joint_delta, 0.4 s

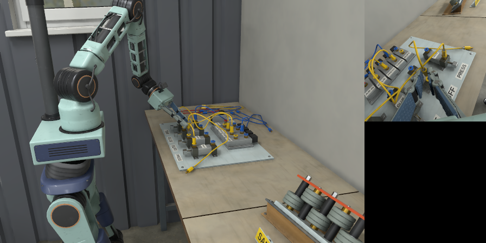R joints -42 45 17 115 -75 68 161, 437 211 968, 58 -53 -61, -70 -71 -5, 13. Torso joints 439. Base. Camera 152 -1129 1454, 19 92 -33, 98 -21 -3

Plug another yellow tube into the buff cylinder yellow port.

R501498500502500500500487
